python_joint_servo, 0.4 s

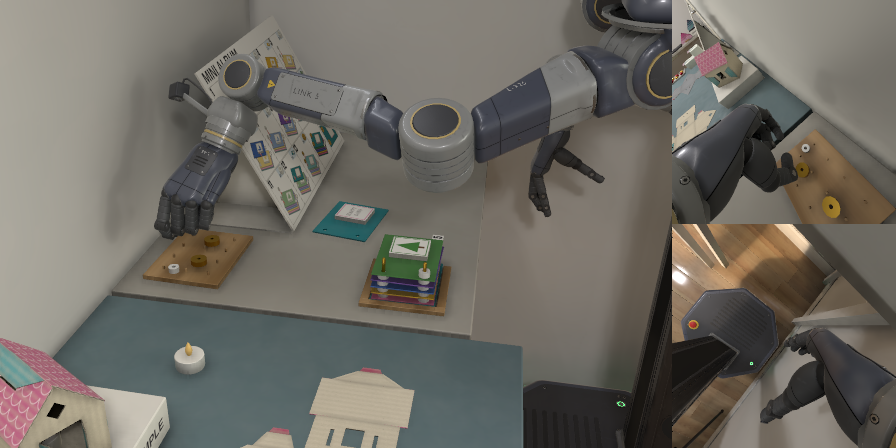R joints 2 -45 -4 142 2 -101 0, 103 -169 762, -65 4 -76, 76 7 -64, 96, tips 15 -12 123, 21 106 124, 4 106 125, -13 107 122, -28 104 102. L joints 25 76 -69 46 28 -86 94, 695 337 876, 17 -6 -98, -28 -96 1, 12, tips 18 -28 106, 17 -66 108, 7 -43 74, -10 -40 66, -22 -39 59. Torso joints 510. Base. Camera 273 1249 1401, 19 -87 -46, -98 -21 0
right.servo_j([0.032, -0.786, -0.073, 2.487, 0.029, -1.757, -0.005])
right.gripper.move(0.096)
right.move_thumb(0.015, -0.012, 0.123)
right.move_index(0.021, 0.106, 0.124)
right.move_middle(0.004, 0.106, 0.125)
right.move_ring(-0.013, 0.107, 0.122)
right.move_little(-0.028, 0.104, 0.102)
left.servo_j([0.440, 1.318, -1.203, 0.804, 0.496, -1.502, 1.649])
left.gripper.move(0.012)
left.move_thumb(0.018, -0.028, 0.106)
left.move_index(0.017, -0.066, 0.108)
left.move_middle(0.007, -0.043, 0.074)
left.move_ring(-0.010, -0.040, 0.066)
left.move_little(-0.022, -0.039, 0.059)
torso.move(0.510)
base.move(0.000, 0.000, 0.000)

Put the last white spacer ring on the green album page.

right.servo_j([0.032, -0.787, -0.073, 2.487, 0.030, -1.756, -0.005])
left.servo_j([0.333, 1.288, -1.199, 0.587, 0.448, -1.360, 1.702])
left.move_thumb(0.018, -0.028, 0.107)
left.move_middle(0.007, -0.043, 0.073)
left.move_ring(-0.010, -0.040, 0.065)
left.move_little(-0.021, -0.039, 0.059)
